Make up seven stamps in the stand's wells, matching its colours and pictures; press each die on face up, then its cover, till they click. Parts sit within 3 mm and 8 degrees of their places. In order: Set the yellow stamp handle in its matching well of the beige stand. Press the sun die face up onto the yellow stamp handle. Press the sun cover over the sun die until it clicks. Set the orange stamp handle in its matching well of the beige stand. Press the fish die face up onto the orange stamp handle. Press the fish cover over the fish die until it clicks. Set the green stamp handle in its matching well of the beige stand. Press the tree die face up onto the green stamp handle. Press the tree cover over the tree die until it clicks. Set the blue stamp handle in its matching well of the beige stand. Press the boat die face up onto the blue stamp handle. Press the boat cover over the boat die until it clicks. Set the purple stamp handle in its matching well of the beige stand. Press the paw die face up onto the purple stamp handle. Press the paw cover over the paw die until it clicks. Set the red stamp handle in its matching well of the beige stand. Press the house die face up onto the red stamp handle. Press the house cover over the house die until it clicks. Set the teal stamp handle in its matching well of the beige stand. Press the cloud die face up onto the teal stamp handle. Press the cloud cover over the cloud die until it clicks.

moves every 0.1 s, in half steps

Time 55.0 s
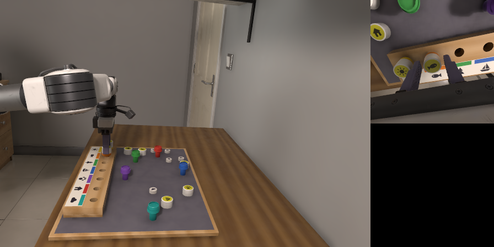C516 R439600484500600500517500401045e445531396

R527470508
R552474515
R575490523
R584506526
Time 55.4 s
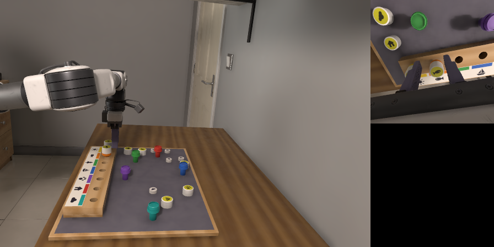C516 R446596486500600500517500401045e445530398

R579514525
R565512520
R546508514
R529506509
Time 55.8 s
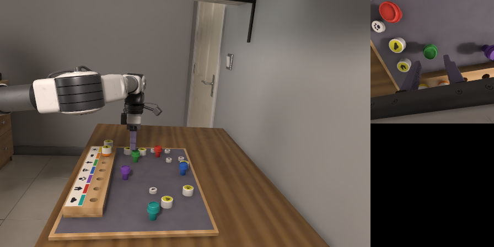C516 R461598491499600500517500401045e447533403

R513502505
hold
hold
hold
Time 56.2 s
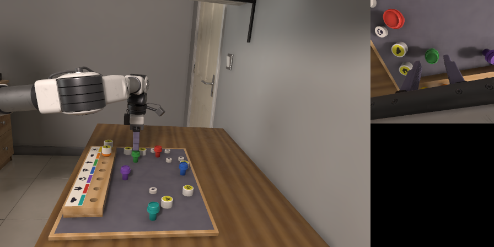C516 R464598492500600500517500401045e447533404

R500510500
R500520500
R500532500
R500536500
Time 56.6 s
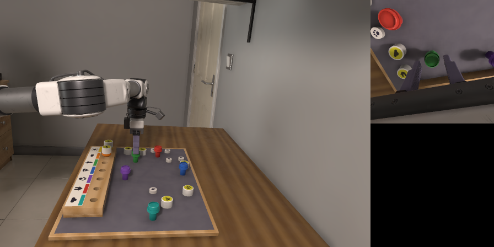C516 R464602492500600500517500401045e448535404

R500532500
R500522500
R500510500
hold
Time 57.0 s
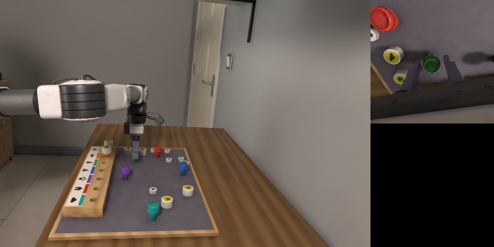C516 R464607492500600500517500401045e448537404

hold
R500500500500500500460
R500500500500500500460
R500500500500500500460
R500500500500500500465
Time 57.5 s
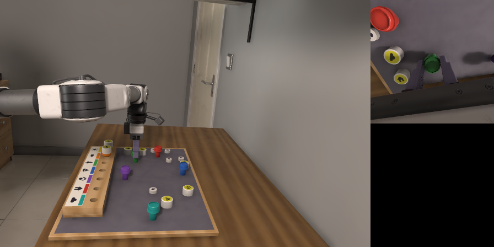C516 R464607492500600500517500401030e448537404

hold
hold
R500494500
R500482500
R497458495
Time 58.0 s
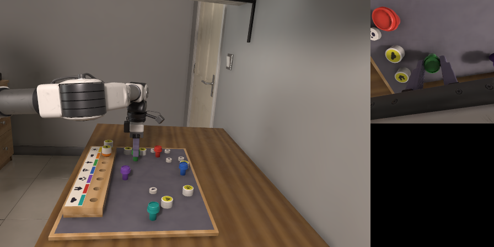C516 R464605492500600500517500401030e448536404

R489434488
R474424474
R454432456
R440452442
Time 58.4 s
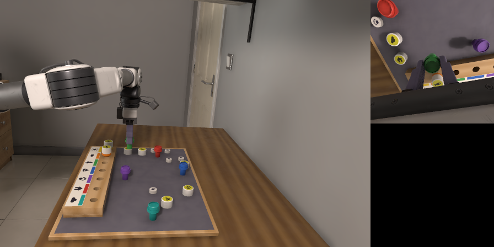C516 R457590485500600500517500401030e445529398

R433476432
R434494434
R441500441
R453502455
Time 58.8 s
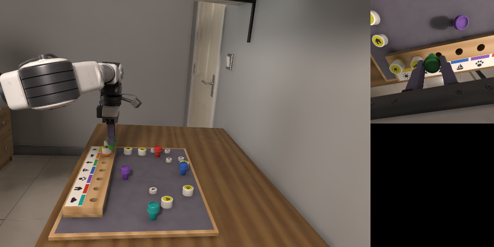C516 R444588473500600500517500401030e439526385

R468502469
R484502484
R495500493
hold
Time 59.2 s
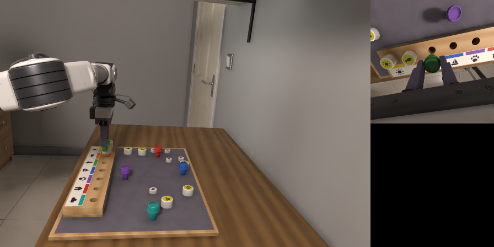C516 R441589470500600500517500401030e437526380

hold
hold
R500522503
R501542502
R501552502
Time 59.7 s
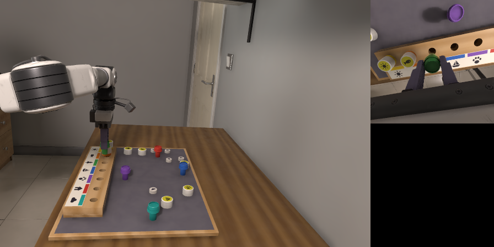C516 R441593470500600500517500401030e438527381

R500546500
R500534500
R500524500
R500522500
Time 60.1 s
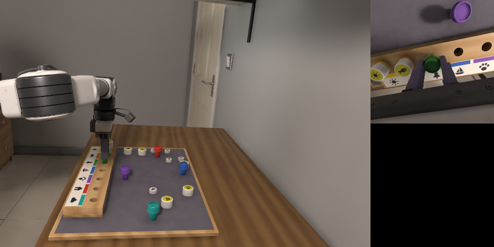C516 R441600470500600500517500401030e439531381

R500524500
R500522500
R500516500
R500508500
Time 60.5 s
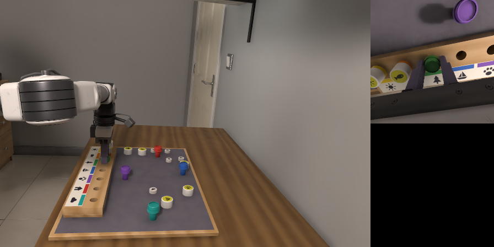C516 R441605470500600500517500401030e440533381

hold
hold
R500502500500500500514
hold
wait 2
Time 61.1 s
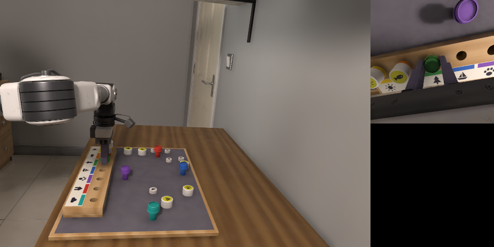C516 R441605470500600500517500401037e440533381

hold
hold
R500490500
R501474502
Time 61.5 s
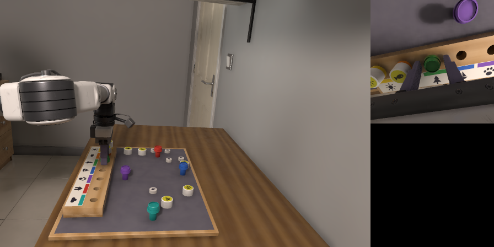C516 R441604470500600500517500401044e439533381

R520462511500500500491
R552460529
R581470546
R597488554
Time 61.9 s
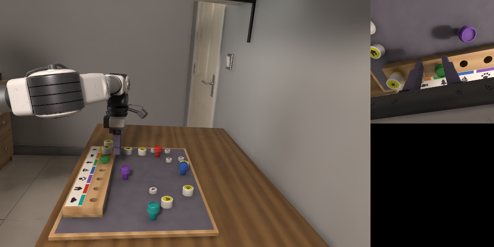C516 R453597476500600500517500401035e441530386

R604502557
R606506557
R608506559
R608506559
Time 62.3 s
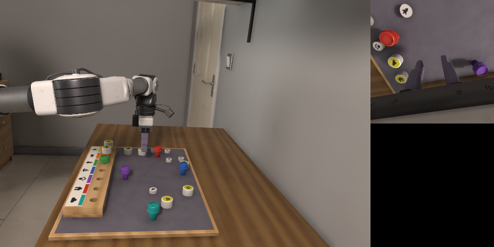C516 R475598488499600500517500401035e447534401

R602508555500500497500
R592508550
R575506540
R552504529
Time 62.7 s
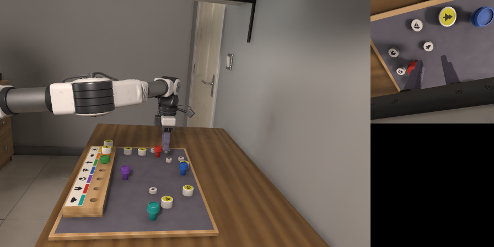C516 R492599497499600500517500401035e449537417

R530502515
hold
R503500500
hold
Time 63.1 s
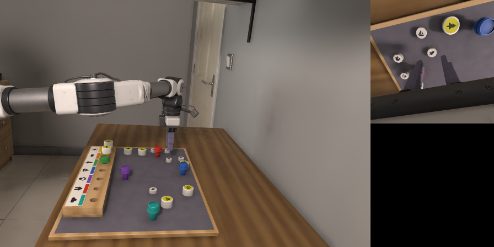C516 R494599498500600500517500401035e450538420

hold
R500514500
R503528500
R503548500
R500558500
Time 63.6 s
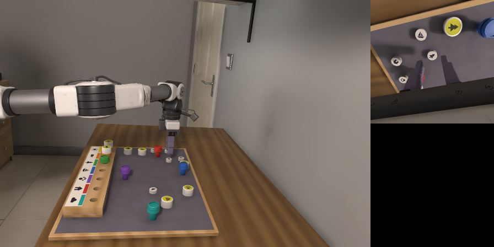C516 R495603498500600500517500401035e450540420

R499552498
R500532500
R502516499
R500506500
